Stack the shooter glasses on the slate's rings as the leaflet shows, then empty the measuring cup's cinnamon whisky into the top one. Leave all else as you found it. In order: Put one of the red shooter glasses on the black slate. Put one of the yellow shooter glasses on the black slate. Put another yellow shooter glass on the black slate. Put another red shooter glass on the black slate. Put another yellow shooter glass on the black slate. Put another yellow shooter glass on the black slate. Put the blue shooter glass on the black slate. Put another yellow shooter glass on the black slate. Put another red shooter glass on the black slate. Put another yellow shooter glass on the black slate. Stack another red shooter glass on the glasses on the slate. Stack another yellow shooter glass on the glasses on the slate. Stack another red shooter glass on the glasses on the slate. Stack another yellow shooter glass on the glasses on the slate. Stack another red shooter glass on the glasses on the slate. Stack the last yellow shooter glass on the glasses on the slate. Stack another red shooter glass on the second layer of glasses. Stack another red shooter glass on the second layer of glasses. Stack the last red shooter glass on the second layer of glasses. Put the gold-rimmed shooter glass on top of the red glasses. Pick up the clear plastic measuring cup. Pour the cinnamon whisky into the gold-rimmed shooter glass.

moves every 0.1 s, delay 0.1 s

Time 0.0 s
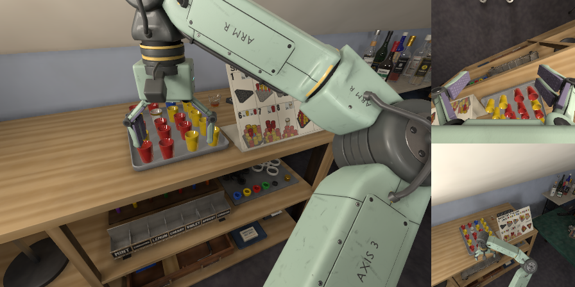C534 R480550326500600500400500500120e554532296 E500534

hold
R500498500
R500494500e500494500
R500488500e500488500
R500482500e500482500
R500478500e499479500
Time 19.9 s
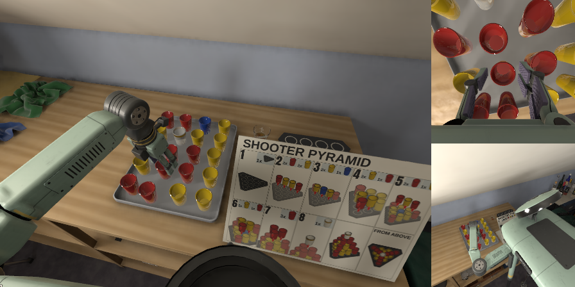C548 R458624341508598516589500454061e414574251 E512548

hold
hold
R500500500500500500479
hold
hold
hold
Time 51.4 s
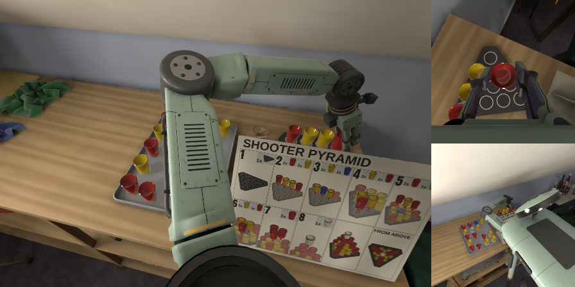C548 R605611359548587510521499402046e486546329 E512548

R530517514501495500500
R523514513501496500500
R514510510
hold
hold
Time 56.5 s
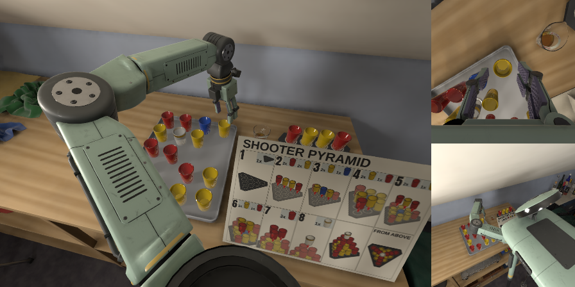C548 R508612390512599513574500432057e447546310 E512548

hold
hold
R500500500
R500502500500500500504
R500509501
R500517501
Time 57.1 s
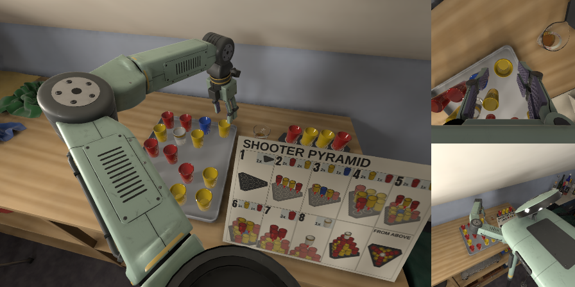C548 R508612390511599513574500433057e447546310 E512548

R501523500500501500500
R501524500
R500521500
R500517500
R500509500
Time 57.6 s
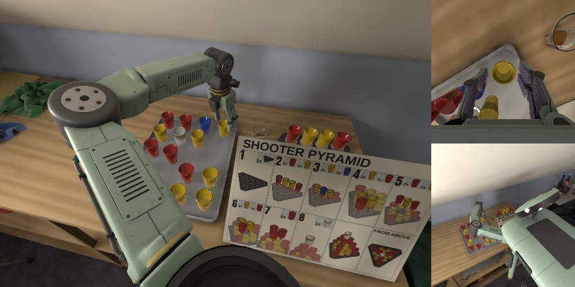C548 R508622390511599513573500432061e447551311 E512548

R500503500
hold
hold
R500500500500500500479
hold
hold
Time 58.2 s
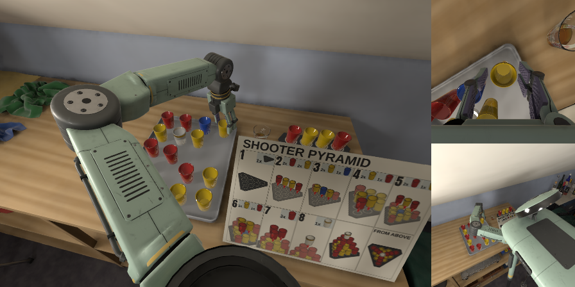C548 R508625390511599513573500432059e447552311 E512548

hold
hold
hold
R500498500
R500491500500500500492
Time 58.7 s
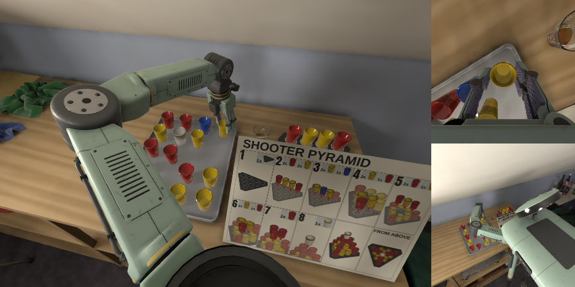C548 R508625390511599513573500432046e447552311 E512548

R500482500
R500472500
R503466498
R515467494500498500500
R529472489
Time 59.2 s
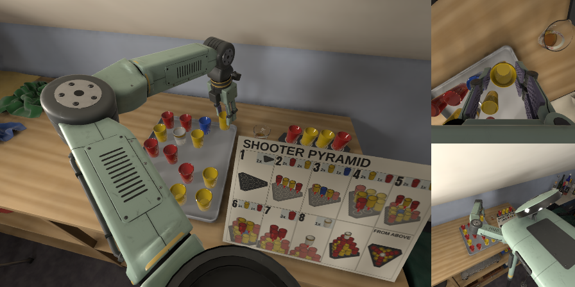C548 R509613390512598513574500432046e447547310 E512548

R541481486500499500500
R545490485499499500500e516501512
R549494484499497500500e518505515
R551494485500495499500
R549495484500492500500e524500515
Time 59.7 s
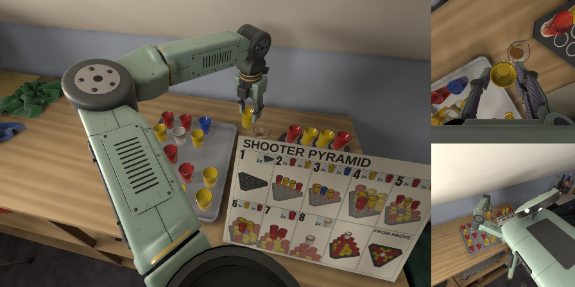C548 R529605383511599513576500435046e455543314 E512548

R547499482500490500500e524506516
R546506479500489499500
R545511477500489499500
R542516475500491500500
R539519476500492500500
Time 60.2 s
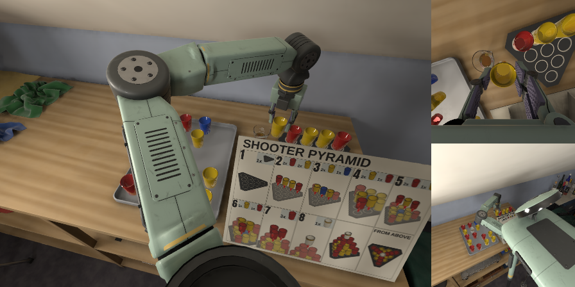C548 R556608372509599515587500451046e468543322 E512548

R534519479500494500500
R528518482500496500500
R522516486500498499500
R517513490500498499500
R509506496
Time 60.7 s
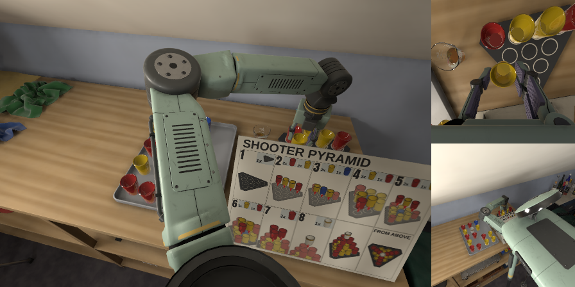C548 R571617362507598516591500458046e481544327 E512548

hold
R500500500
hold
R501500501
R504502506
R509504510
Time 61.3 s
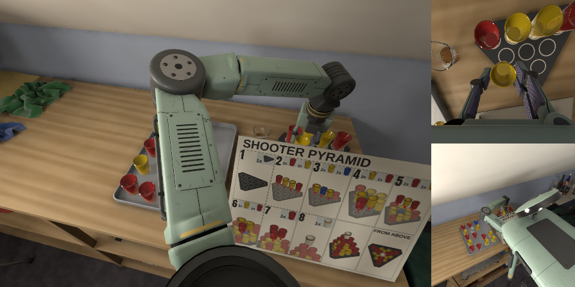C548 R573618362507598516591500459046e483545327 E512548

R512507513
R511509513
R506509508
R502507503
R501505500
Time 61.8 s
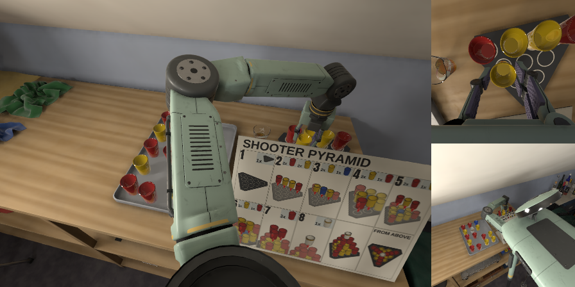C548 R578622367507599515591500459046e488549330 E512548

R500504499
R500503499
hold
hold
R500501500500500501511
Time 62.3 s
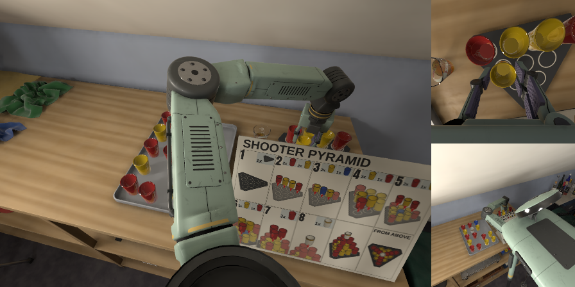C548 R578624367507598516591500459046e488550330 E512548

hold
hold
hold
hold
hold
R500495500
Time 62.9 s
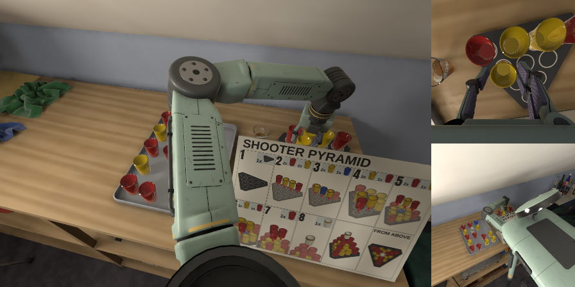C548 R578624367506598516591501459057e489549330 E512548

R499486499
R495477499500501499500
R489472499500502499500
R477475501500504500500
R462484503500506501500
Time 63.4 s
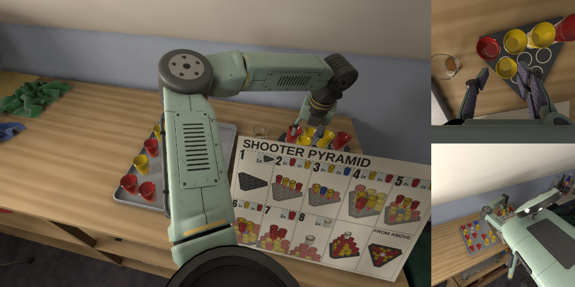C548 R575614367508598516590500457057e486545328 E512548

R451493505499507500500
R446497506499507500500
R446499506500506500500
R446500506500506500500
R447499506499506500500
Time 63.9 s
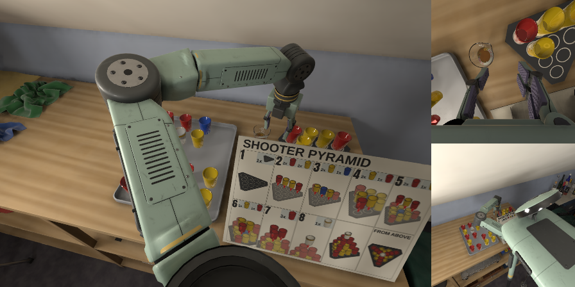C548 R551611369509598515585500448057e465544320 E512548

R446499506499506501500
R447499506500505501500
R446499506500505501500
R446499506500504500500
R447500506500504500500
